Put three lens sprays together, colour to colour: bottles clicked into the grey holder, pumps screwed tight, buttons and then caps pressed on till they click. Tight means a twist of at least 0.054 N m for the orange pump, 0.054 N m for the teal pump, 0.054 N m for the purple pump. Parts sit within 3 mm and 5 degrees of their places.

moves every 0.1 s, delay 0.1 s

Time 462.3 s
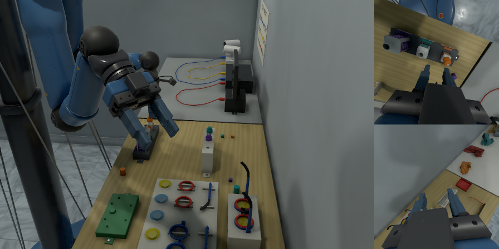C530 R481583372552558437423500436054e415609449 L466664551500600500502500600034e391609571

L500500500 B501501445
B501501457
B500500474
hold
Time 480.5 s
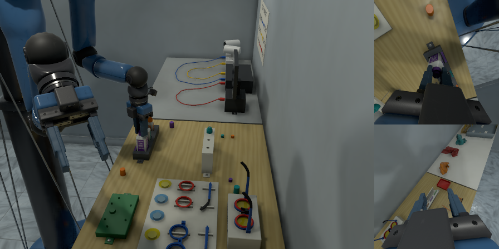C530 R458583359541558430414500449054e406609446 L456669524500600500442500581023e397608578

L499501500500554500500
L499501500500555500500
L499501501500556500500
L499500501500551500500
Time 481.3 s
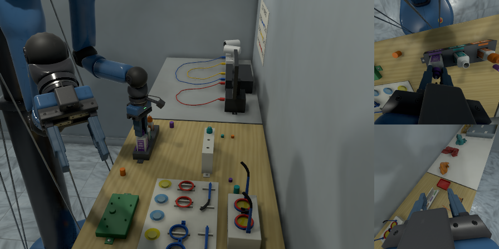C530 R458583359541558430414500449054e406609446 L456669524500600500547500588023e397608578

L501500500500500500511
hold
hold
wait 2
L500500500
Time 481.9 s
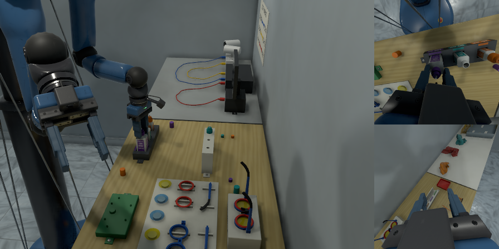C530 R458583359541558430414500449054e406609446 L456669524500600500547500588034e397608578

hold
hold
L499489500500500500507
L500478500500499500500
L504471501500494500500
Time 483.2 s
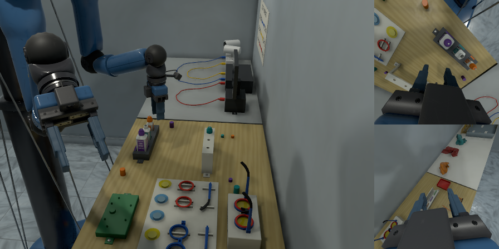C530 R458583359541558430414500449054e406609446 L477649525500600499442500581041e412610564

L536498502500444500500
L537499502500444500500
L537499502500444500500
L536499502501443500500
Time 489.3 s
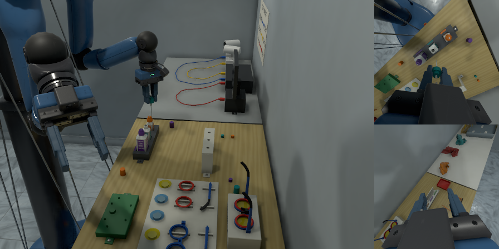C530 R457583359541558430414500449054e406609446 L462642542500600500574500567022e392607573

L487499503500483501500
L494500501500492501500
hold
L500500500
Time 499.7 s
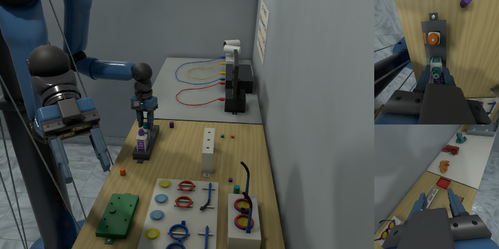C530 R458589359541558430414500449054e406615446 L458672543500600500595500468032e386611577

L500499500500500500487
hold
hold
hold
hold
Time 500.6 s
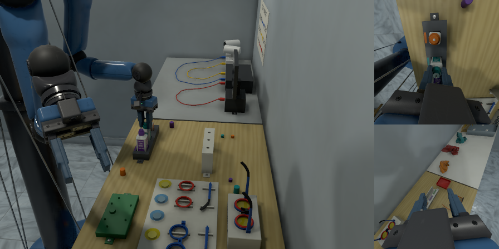C530 R458589359541558430414500449054e406615446 L458671543500600500589500454023e386611577

L500501501500553500500
L500501500500554500500
L500501500500554500500
L500501500500554500500
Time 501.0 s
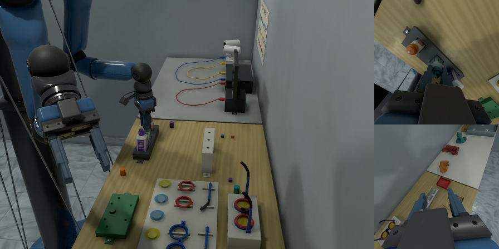C530 R458589359541558430414500449054e406615446 L458672543500600500528500404023e386611577

L500501500500555500500
L500501500500555500500
L500501500500555500500
L500501500500554500500
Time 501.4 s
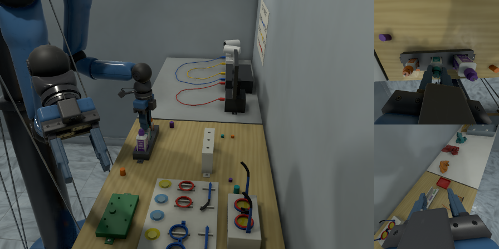C530 R458589359541558430414500449054e406615446 L458672543501600500447501415022e386611577

L500501500500554500500
L500501500500555501500
L500501500500555501500
L500501500500554500500
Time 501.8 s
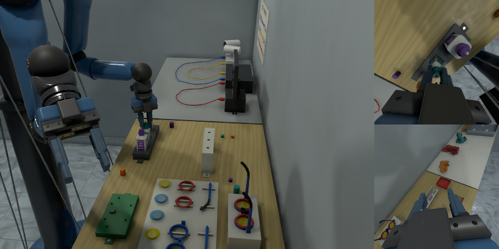C530 R458589359541558430414500449054e406615446 L458672543500600500402500482022e386611576

L500501500500554500500
L500501501500555500500
L500501501500555500500
L500501500500554500500
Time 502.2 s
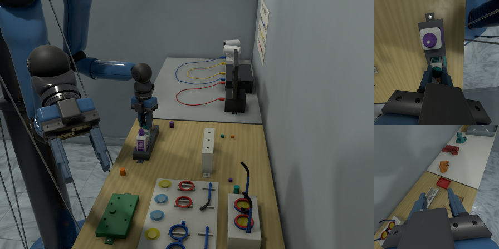C530 R458589359541558430414500449054e406615446 L458672543500600500420500561022e386611577

L500501500500555500500
L499501500500555500500
L499501500500555500507
L499501500500551501506
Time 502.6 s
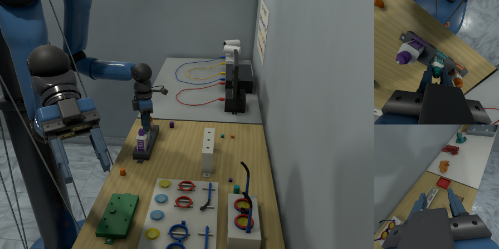C530 R458589359541558430414500449054e406615446 L458672543500600500491500600023e386611577

L500501501500532500500
L501500500500512500500
hold
hold
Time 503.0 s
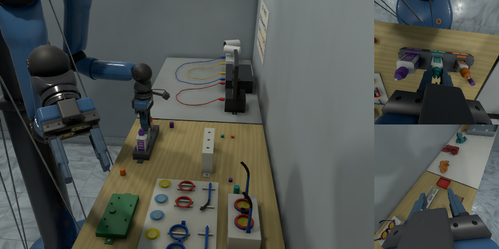C530 R458589359541558430414500449054e406615446 L458672543500600500519500598023e386611576

hold
hold
L500500500500500500511
hold
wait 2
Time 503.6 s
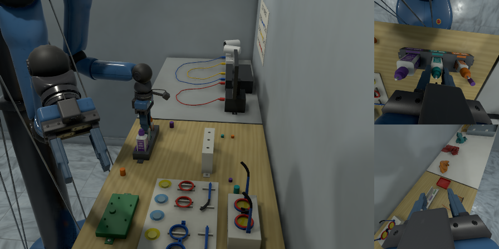C530 R458589359541558430414500449054e406615446 L458672543500600500519500598034e386611576

hold
hold
L500491500500500500497
L500481501
L501474501500498500500
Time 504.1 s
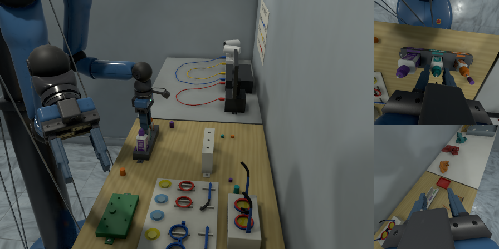C530 R458589359541558430414500449054e406615446 L458669543500600500519500598034e386611576

L505473501500494500500
L516481502500482500500
L527492504500469500500
L537502506500458500500
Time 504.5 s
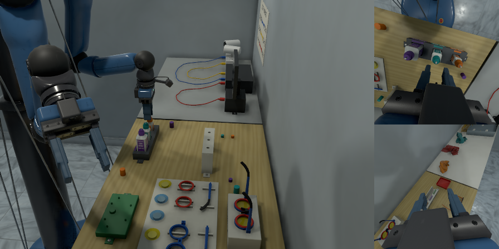C530 R457589359541558430414500449054e406615446 L465660544500600500492500600031e391613572

L543510507500452500500
L545514507500449500500
L545515507500448500500
L545515508500448500500
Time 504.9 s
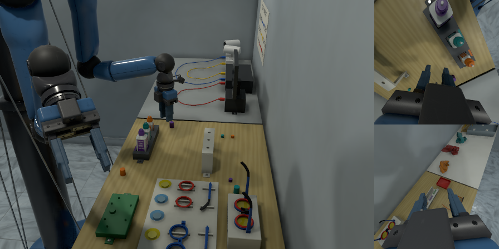C530 R458589359541558430414500449054e406615446 L482665546500600499432500574031e403615567

L545515508501448500500
L545515507501448500500
L545515507500448499500
L545515507500448499500
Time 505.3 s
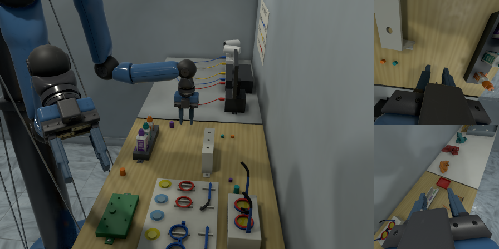C530 R458589359541558430414500449054e406615446 L502672550499600500400500503031e421615563

L545515507500448500500
L545514507500448500500
L544514508501449499500
L540513507501453499500
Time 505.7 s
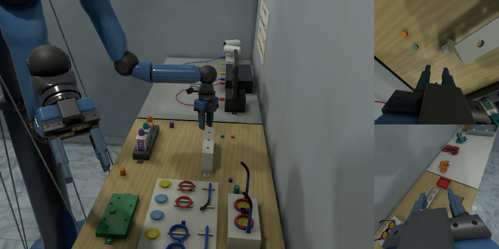C530 R458589359541558430414500449054e406615446 L525679553500600500435500424031e446609561

L535512506500458500500
L527509505500467500500
L520506503500476499500
L512504502500485499500
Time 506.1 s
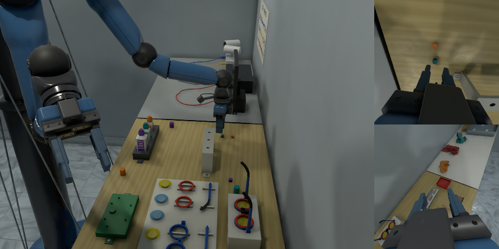C530 R458589359541558430414500449054e406615446 L536684555500600500477500403031e459602561

L506502501500492500500
hold
hold
hold
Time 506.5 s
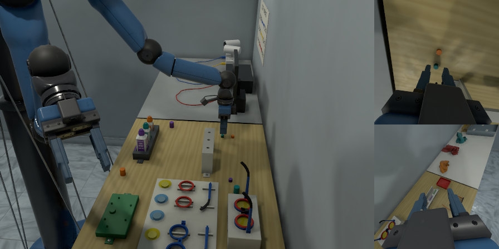C530 R458589359541558430414500449054e406615446 L539684556500600500488500401031e464599561

hold
hold
L499505501
L499511501
L499513501
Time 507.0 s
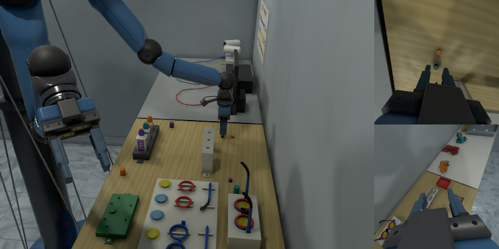C530 R458589359541558430414500449054e406615446 L539686556500600500488500401031e464599561

L500513501
L500511500
L500507500
L499504500
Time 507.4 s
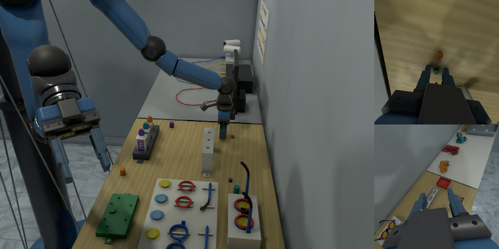C530 R458589359541558430414500449054e406615446 L539692556500600500488500401031e468595561

hold
hold
L500500500500500499477
L500500500
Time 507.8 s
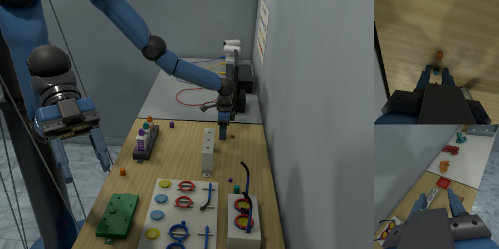C530 R458589359541558430414500449054e406615446 L539692556500600500488500401031e468596561

hold
hold
hold
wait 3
L500490500
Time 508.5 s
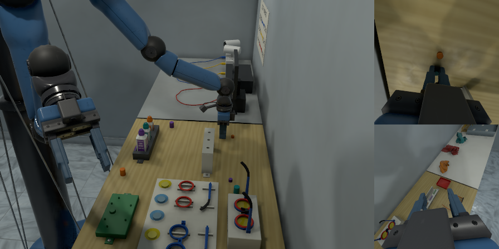C530 R458589359541558430414500449054e406615446 L539692556501600500488500401013e468596561

L499480500
L495473499
L488470498
L478471496
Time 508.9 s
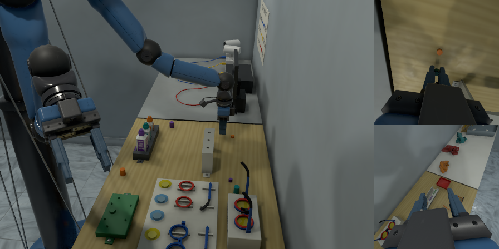C530 R458589359541558430414500449054e406615446 L537683556501600500488500401013e459602561

L468474495
L459479493500500501500
L453483492
L450486492
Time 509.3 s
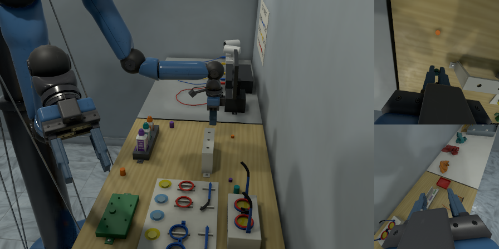C530 R458589359541558430414500449054e406615446 L522672553501600500488500401013e440611561

L449488491
L449490491
L449491491
L449491492
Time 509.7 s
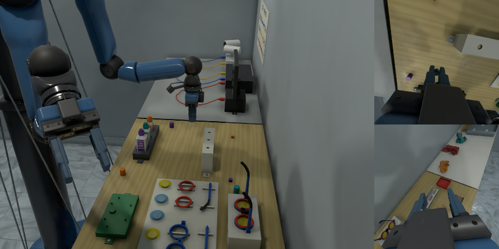C530 R458589359541558430414500449054e406615446 L500667550501600500488500401013e419615563

L449491491
L449491491
L450491492
L453492493
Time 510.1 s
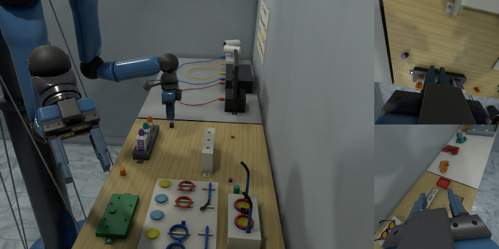C530 R458589359541558430414500449054e406615446 L478663546501600500488500401013e399615568

L459493493
L468495494
L477496496
L486497498
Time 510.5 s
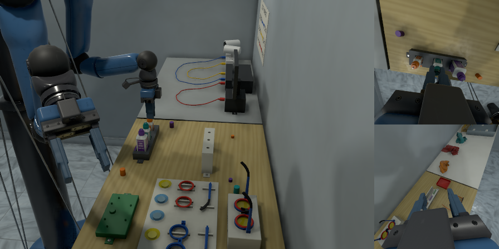C530 R457589359541558430414500449054e406615446 L461660543501600500488500401013e388612575

L493499499
L497500499
hold
hold
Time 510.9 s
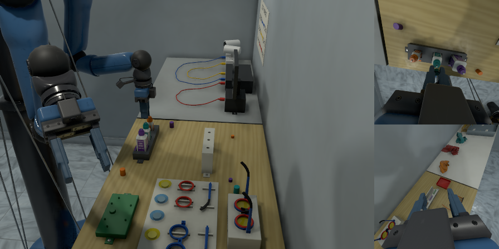C530 R458589359541558430414500449054e406615446 L458660543500600500488500401013e386611576

hold
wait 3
L500505500
L500511500
L499512500
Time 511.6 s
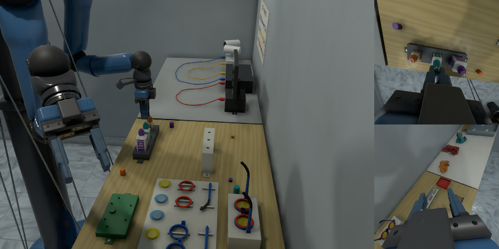C530 R458589359541558430414500449054e406615446 L458662543500600500488500401013e386611576

L500510500
L500508500
L500507500
hold
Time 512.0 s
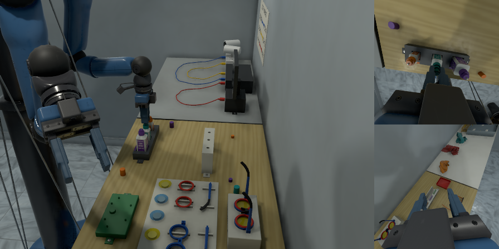C530 R458589359541558430414500449054e406615446 L458666543500600500488500401013e386611576

hold
L500503500
hold
L500503500500500500510
L500503500500500500508
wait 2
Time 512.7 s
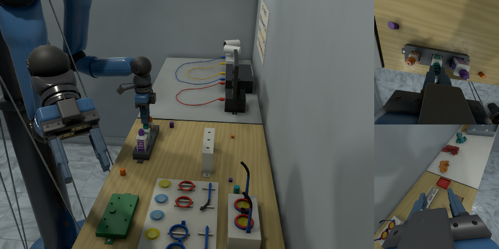C530 R457589359541558430414500449054e406615446 L458666542501600500488500401013e386611577

hold
hold
L499498500
L499494500
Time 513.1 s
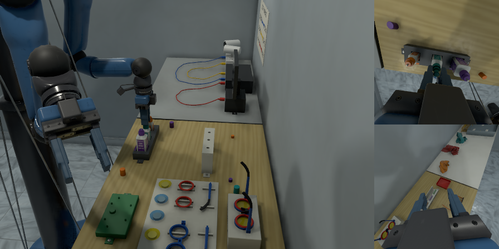C530 R458589359541558430414500449054e406615446 L459666542500600500488500401021e386611577

L500490500
L500490500
L500492500
L500495500
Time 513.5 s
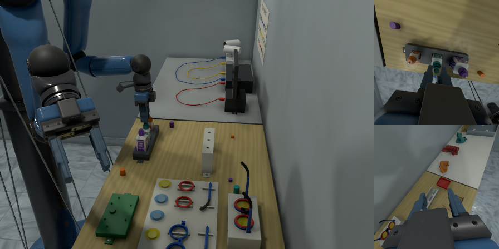C530 R458589359541558430414500449054e406615446 L458663542501600500488500401021e386611577

hold
hold
L500500500500500500479
hold
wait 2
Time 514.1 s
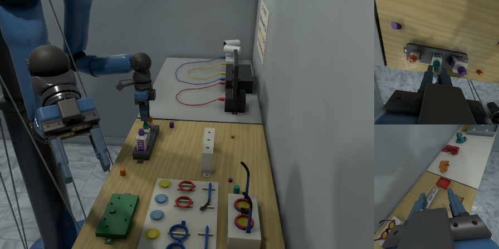C530 R458589359541558430414500449054e406615446 L458662542500600500488500401021e386611576

hold
hold
L500501500
L500506500
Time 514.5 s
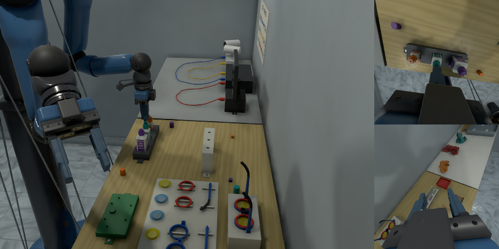C530 R458589359541558430414500449054e406615446 L458662542500600500488500401000e386611576

L500510501
L499512501
L499515501
L499516501
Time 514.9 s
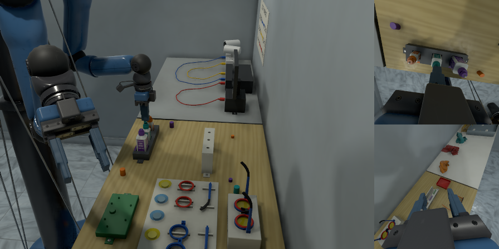C530 R457589359541558430414500449054e406614446 L458663542501600500488500401000e386611576

hold
hold
hold
hold
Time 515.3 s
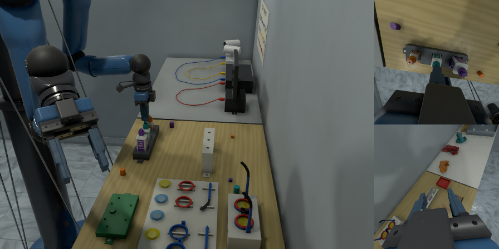C530 R457589359541558430414500449054e406615446 L458663542502600500488500401000e386611577

L499506501
L500496501500500501531
L505485501
L511477501
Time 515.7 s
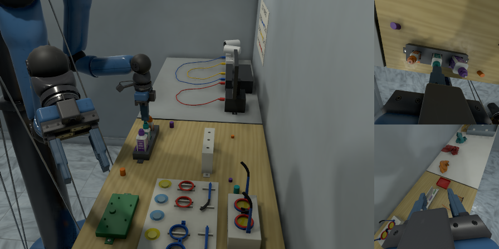C530 R458589359541558430414500449054e406615445 L459662543500600500488500401000e387612576

L520481503500500499500
L530490504500500498500
L541501505500500497500
L549510506500500497500
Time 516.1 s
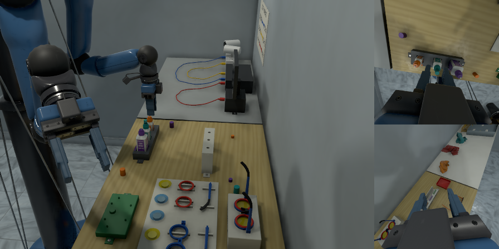C530 R457589359541558430414500449054e406615445 L467655544502600500488500401031e393614571

L551515507500500497500
L551517507500500496500
L550518507500500496500
L549518507500499496500
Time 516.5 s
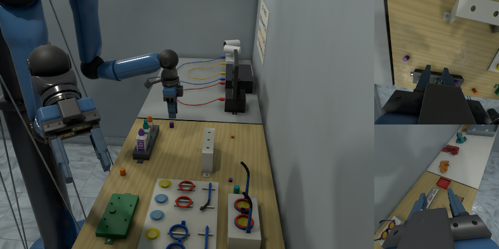C530 R458589359541558430414500449054e406615446 L492662547507600499488500401031e413616564

L549518507499499496500
L550519507499500496500
L550519506500500496500
L550519506500500497500
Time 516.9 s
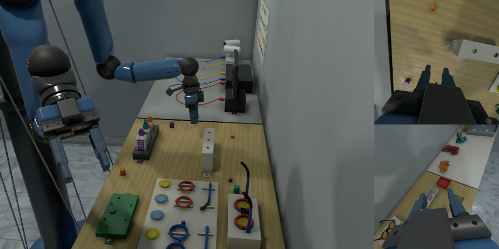C530 R457589359541558430414500449054e406615446 L511669550511599498489500401031e426614562

L550519506500500496500
L549519506500500496500
L545517505500500496500
L540515505
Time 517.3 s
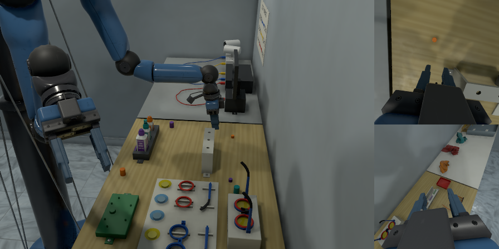C530 R458589359541558430414500449054e406615446 L536679553516599498489500401031e450607561

L532512504499500498500
L524508502499500498500
L514505501500500498500
L507503501
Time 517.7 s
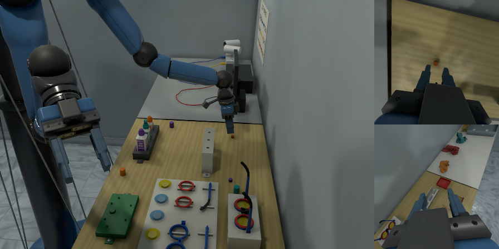C530 R458589359541558430414500449054e406615446 L549684554519598497489500401031e463600561

hold
hold
hold
hold
